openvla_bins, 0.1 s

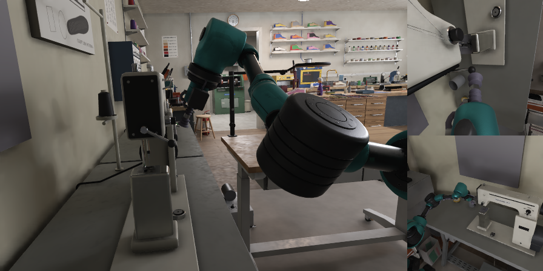R -44 -23 570, -39 85 34, 91 30 30, 40. Camera 407, -4 -98 -21

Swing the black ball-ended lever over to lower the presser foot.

139 123 139 128 128 128 255
